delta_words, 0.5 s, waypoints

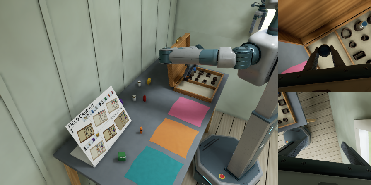R 1029 644 1762, 0 100 0, 81 0 58, 128. L 403 914 1443, -17 97 20, 78 1 62, 41. Base. Camera 1045, 0 61 80, 100 0 0

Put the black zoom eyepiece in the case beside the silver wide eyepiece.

R right 0 tipaway 0 L right 61 down 14 away 112 cw 7 close 5 B500500500
